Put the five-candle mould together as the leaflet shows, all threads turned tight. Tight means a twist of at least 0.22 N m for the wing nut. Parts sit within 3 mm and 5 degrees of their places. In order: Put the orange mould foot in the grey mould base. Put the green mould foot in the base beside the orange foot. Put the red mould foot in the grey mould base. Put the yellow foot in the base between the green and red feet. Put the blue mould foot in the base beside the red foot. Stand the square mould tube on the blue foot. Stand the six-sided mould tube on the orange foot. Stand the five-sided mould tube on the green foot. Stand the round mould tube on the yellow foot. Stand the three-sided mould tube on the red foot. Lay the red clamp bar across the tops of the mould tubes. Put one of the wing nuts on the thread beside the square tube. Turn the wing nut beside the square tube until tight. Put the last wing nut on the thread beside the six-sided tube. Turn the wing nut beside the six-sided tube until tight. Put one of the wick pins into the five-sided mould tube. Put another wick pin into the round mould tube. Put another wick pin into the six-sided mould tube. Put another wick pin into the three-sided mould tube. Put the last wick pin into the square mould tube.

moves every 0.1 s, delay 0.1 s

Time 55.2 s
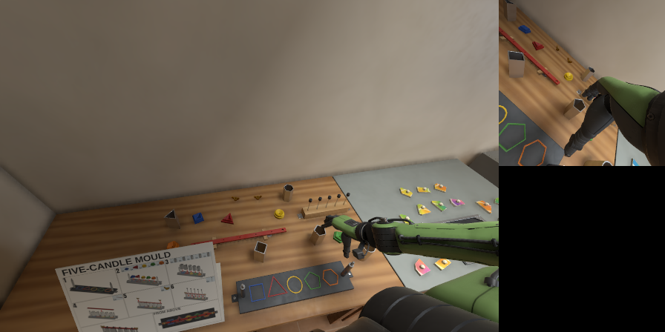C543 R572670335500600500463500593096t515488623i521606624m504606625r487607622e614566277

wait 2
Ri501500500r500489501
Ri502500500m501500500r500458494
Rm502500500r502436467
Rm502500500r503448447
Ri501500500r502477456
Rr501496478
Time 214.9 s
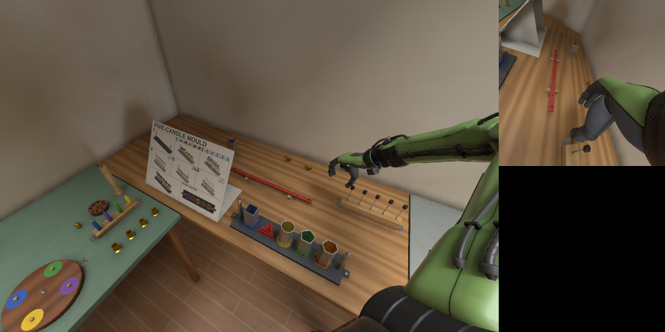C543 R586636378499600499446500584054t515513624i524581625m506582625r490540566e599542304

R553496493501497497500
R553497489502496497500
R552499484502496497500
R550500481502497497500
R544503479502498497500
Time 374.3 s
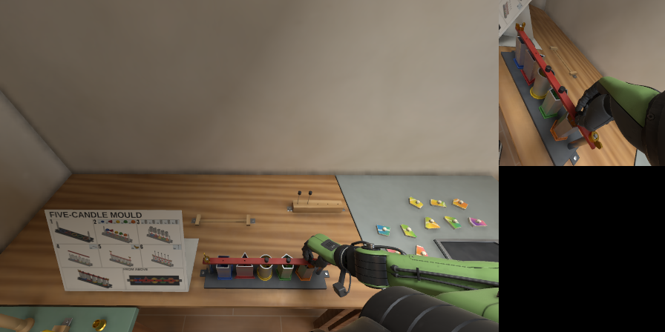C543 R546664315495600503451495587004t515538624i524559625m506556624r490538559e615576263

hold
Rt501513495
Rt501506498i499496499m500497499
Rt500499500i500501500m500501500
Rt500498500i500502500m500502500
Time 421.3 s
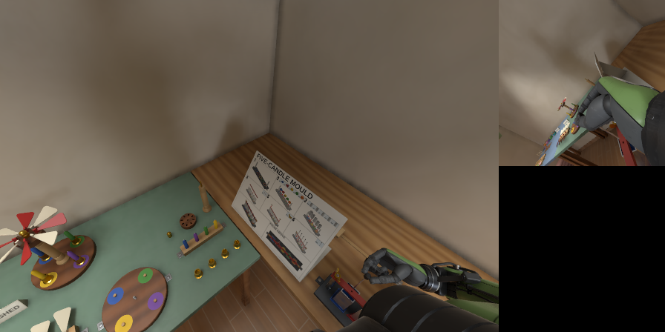C543 R574639296409497459459502591001t515536625i516560626m506544567r490538559e613585254

R501500498
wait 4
R499500500
R499501500
R500505500e500505500
R500510500e500511500
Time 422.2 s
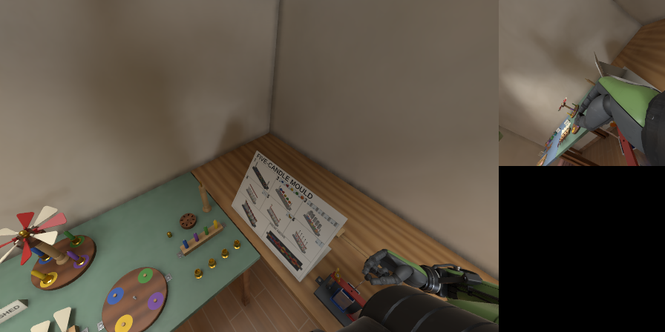C543 R574639295409496460459502591001t515536625i516560626m506544567r490538559e613586253

R500513500e500514500
R500510501e500510500
hold
hold
R499499499
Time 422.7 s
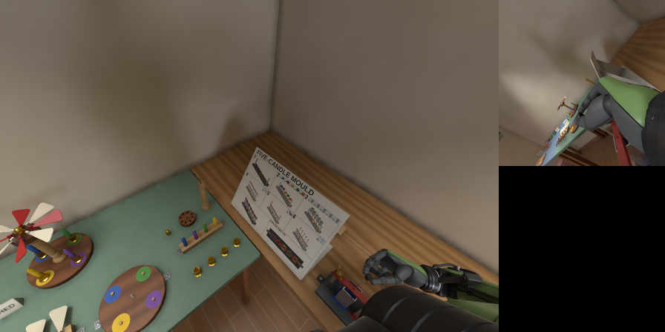C543 R574639296409496459459502591001t515536625i516560626m506544567r490538559e613586254

hold
hold
R500502500
R500507500e500508500
R500516500e500516500
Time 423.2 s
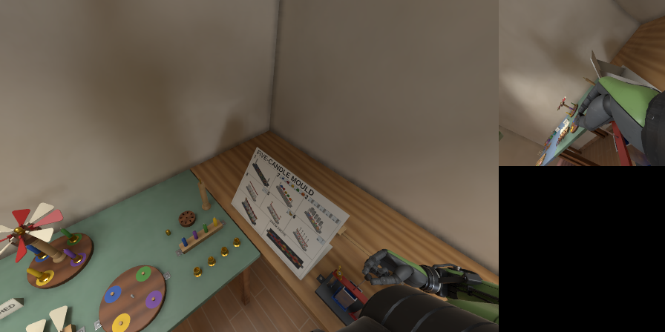C543 R574639295409496459459502591001t515536625i516560626m506544567r490538559e613586253

R500523500e500522499
R500529500e499526498
R500530500e499526497
R500528500e499525498
R500526501e500524499
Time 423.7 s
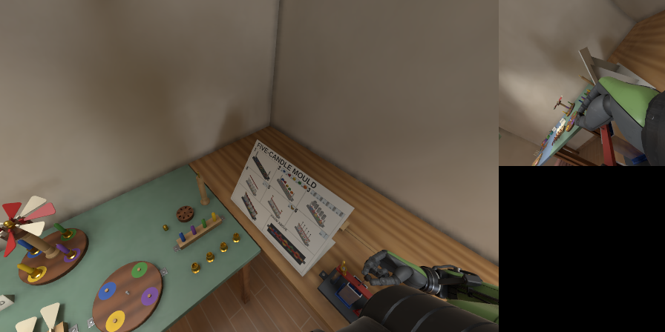C543 R574640295408497461461503592001t515536625i516560626m506544567r490538559e613587253

R500526501e500523500
R500523501e500523501
R500518500e500520502
hold
hold
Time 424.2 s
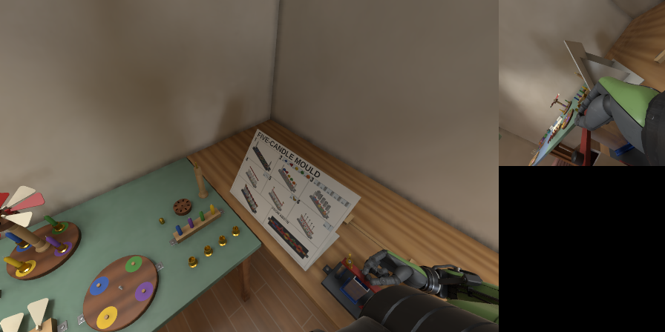C543 R574639295409496459459502591001t515536625i516560626m506544567r490538559e613586253

hold
hold
hold
Rt501506499i501495499
Rt500502500i500498500
Rt500499500i500501500
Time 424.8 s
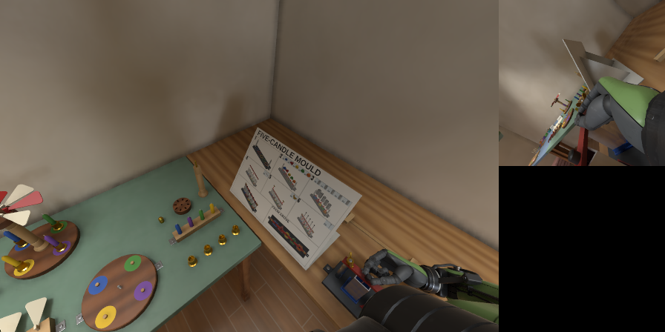C543 R574639295409496459459502591002t515535625i516560626m506544567r490538559e613586253

Rt500498500i500502500
Rt500497499i500503499
Rt500496500i499504500
Rt500495500i499503500m500500502r500501503
Rm500501503r500501504
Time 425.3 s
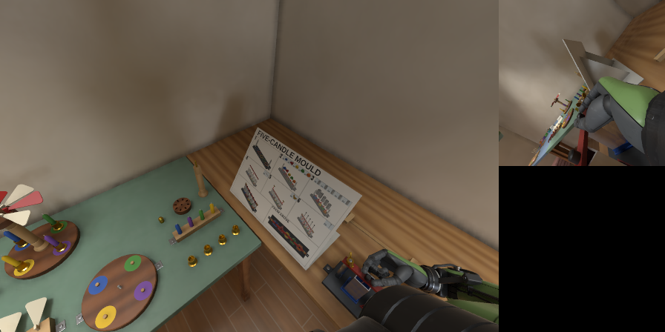C543 R574639295409496459459502591008t515531625i515564626m506544568r490538559e613586253

Rm500501504r500502506
Rt500500499m500500502
Ri500499499m500500502r500501503
Rm500500502
hold
Rm500500502r500500501
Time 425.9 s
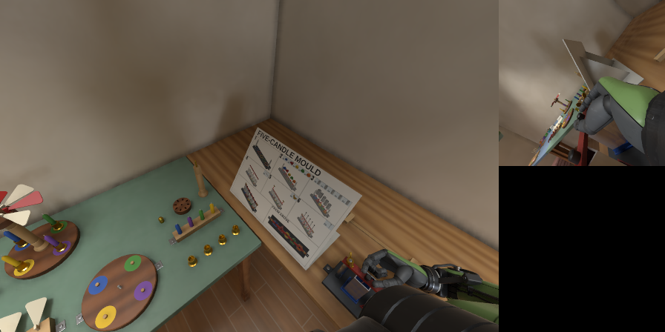C543 R574639295409496459459502591009t515529624i515564625m507544574r490540566e613586253

hold
Rm500499501
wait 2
R500496500e500496500
R500488500e500488500
R500479500e500481501
R499473500e500476501
R499470500e500475502
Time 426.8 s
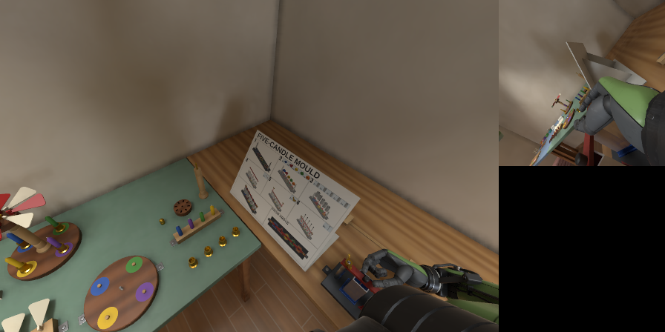C543 R574639296409496459459502591009t515529624i515564625m507543574r490540566e613585254

R499472500e500476501
R500476499e500477500
R499482499e500480497
hold
hold
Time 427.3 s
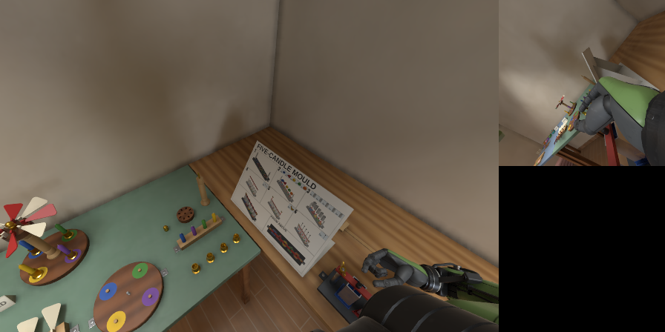C543 R574639295409496459459502591009t515529624i515564625m507543574r490540566e613585254

hold
R501500501
hold
R499498499t500495500i500505500
R495494495500498503500t500490500i500510500
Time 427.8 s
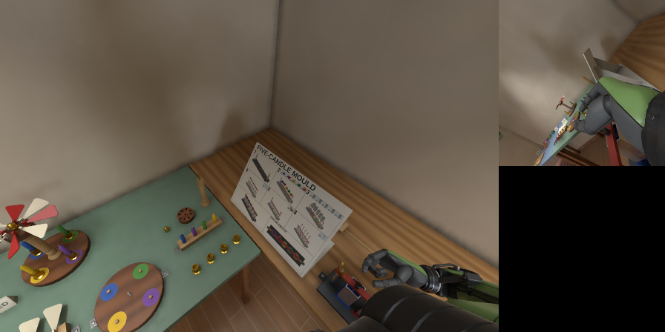C543 R574639295409496459459502591010t515529624i515565625m507543574r490540566e613586254

R491488491500495506500
R486483487500491509500
R484479484500489510500
R483479484500490510500
R485480485500491510500
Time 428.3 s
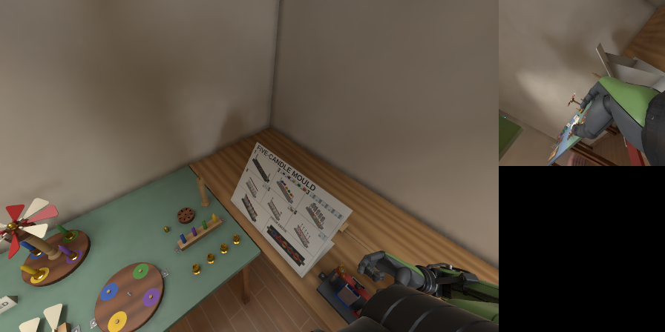C543 R569631289416485448448496585024t515520624i515574625m507543574r490540566e614583254

R488484488500493508500
R492489492500495505500
R496494496500498503500
hold
hold
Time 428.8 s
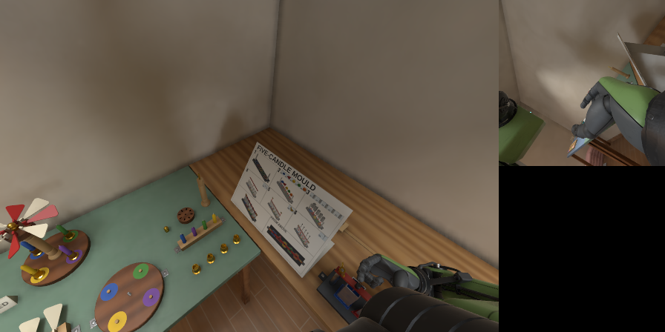C543 R564625284423476441441490580024t515520624i515574625m507543574r490540566e614582254

hold
R499498500
R499492500e500492500
R500485500e500484501
R500477500e500479502
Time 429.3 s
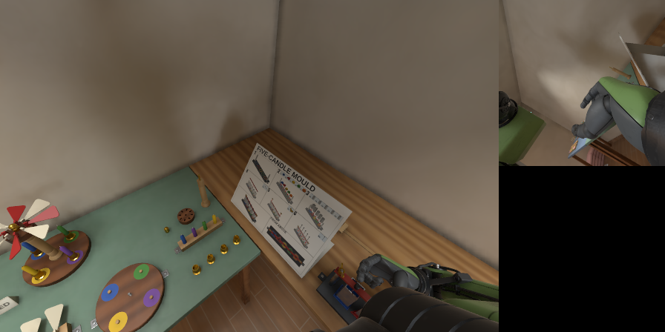C543 R564625284423476441442491581024t515520624i515574625m507543574r490540566e614582254

R500472500e501475503
R499470500e501474503
R500472500e500475502
R500472500e500476501
R500474499e500476501
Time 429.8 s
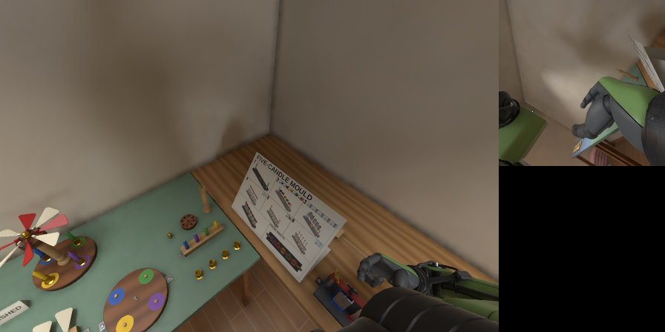C543 R564624285424476440440490580024t515520624i515574625m507543574r490540566e615582255

R500474499e500476501
R500474499e500476500
R500478500e500477499
R499485500e500483498
hold
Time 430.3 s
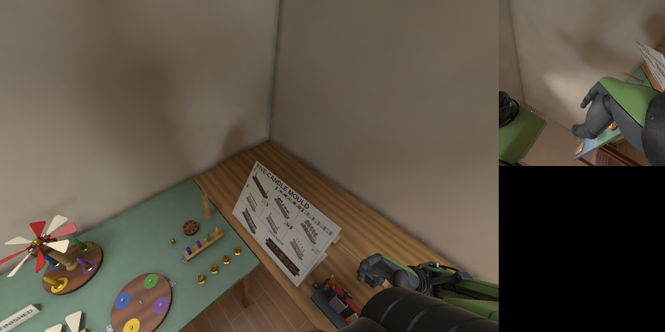C543 R564625285423477441441491581024t515520624i515574625m507543574r490540566e615582254

hold
hold
hold
hold
hold
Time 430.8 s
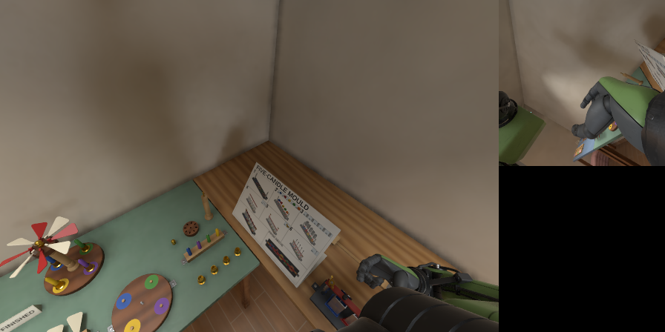C543 R564625284423476441442491581024t515520624i515574625m507543574r490540566e614582254

hold
hold
hold
hold
hold
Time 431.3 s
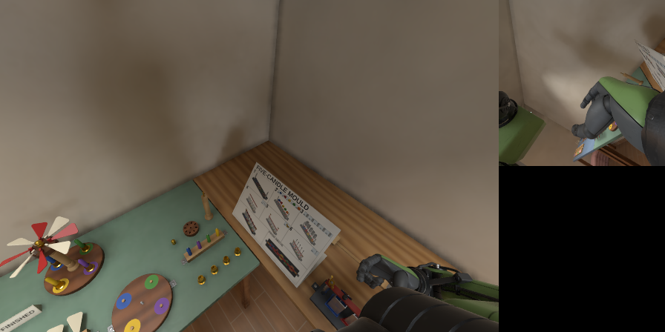C543 R564625285423476441442491581024t515520624i515574625m507543574r490540566e614582254

hold
hold
hold
hold
hold
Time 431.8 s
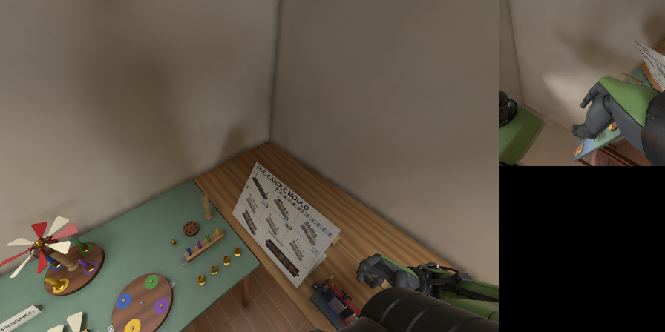C543 R564625285423476441442491581024t515520624i515574625m507543574r490540566e614582254

done
